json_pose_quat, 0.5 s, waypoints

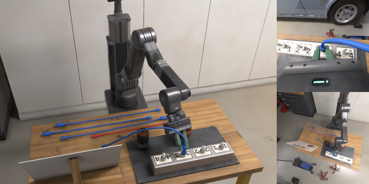R 757 109 110, 64 12 -76, 19 -98 0, 18. Base. Camera 1556 -281 1043, -78 19 -59, 23 97 0
{"arm": {"position": [0.757, 0.109, 0.110], "rotation": [0.034, -0.934, -0.087, -0.346], "gripper": 0.018}, "base": [0.000, 0.000, 0.000]}

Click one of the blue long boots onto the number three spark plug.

{"arm": {"rotation": [0.034, -0.934, -0.087, -0.344], "gripper": 0.000}}
